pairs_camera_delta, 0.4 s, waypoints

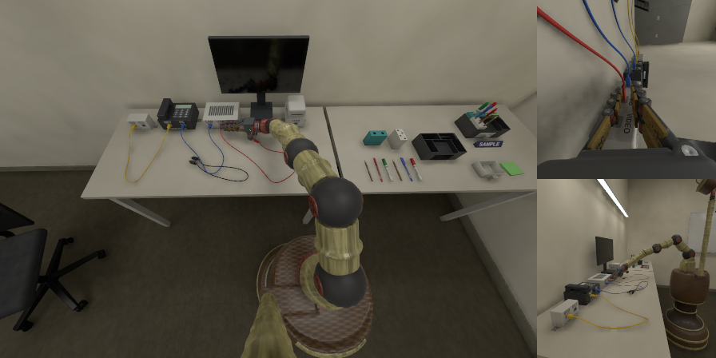R -240 -294 1015, -97 -6 24, -19 -49 -85, 17. Base. Camera 806, 0 -48 -88

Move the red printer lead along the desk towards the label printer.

position x=+35 y=+2 z=-50 rotation rx=+0.1 ry=+7.7 rz=-19.9 grip=+13 | base forward=+0 left=+0 turn_left=+0.0
